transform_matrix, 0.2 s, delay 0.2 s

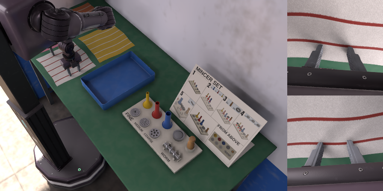R 234 37 14, 0 0 -100, 98 -21 0, 50. L 280 248 15, 0 0 -100, -98 21 0, 51. Base. Camera -347 -1009 1267, 45 39 -80, 64 -77 -1
right matrix: 0.210 0.978 0.001 0.234 0.978 -0.210 0.000 0.037 0.000 0.001 -1.000 0.014; gripper: 0.050
left matrix: -0.207 -0.978 0.001 0.280 -0.978 0.207 0.002 0.248 -0.002 -0.001 -1.000 0.015; gripper: 0.051
base: 0.000 0.000 0.000

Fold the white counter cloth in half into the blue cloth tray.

right matrix: 0.210 0.978 0.001 0.234 0.978 -0.210 0.000 0.037 0.000 0.001 -1.000 0.011
left matrix: -0.207 -0.978 0.002 0.280 -0.978 0.207 0.002 0.248 -0.002 -0.001 -1.000 0.013
